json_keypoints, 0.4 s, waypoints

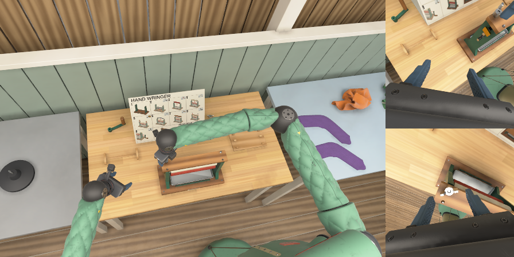R 650 324 282, -1 0 -100, 56 -83 0, 66. L 602 542 274, 38 -42 -83, -74 -67 0, 78. Base. Camera 222 437 1462, 42 -21 -89, -27 -96 10
{"right": {"points": [651.2, 324.5, 402.0, 626.2, 359.4, 282.0, 674.3, 288.4, 282.0]}, "left": {"points": [556.7, 592.1, 373.3, 566.0, 509.1, 274.1, 638.9, 575.0, 274.4]}, "base": [0.0, 0.0, 0.000]}

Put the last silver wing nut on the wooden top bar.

{"right": {"points": [693.1, 281.2, 452.0, 669.6, 319.0, 332.6, 710.7, 243.7, 331.5]}, "left": {"points": [557.2, 591.9, 374.4, 565.7, 509.0, 275.0, 638.6, 574.9, 275.0]}}
